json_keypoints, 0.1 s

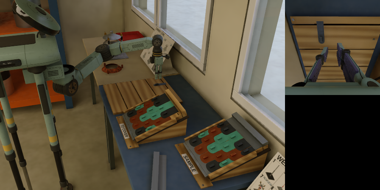R 841 79 103, 1 -1 -100, -6 -100 1, 26. Base. Camera 169 -1491 942, 29 81 -50, 94 -34 0
{"arm": {"points": [838.9, 80.1, 223.3, 841.9, 102.3, 103.1, 839.2, 56.0, 103.5]}, "base": [0.0, 0.0, 0.000]}

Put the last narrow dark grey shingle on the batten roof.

{"arm": {"points": [853.3, 112.5, 198.3, 855.3, 135.9, 78.3, 852.6, 89.5, 78.2]}}
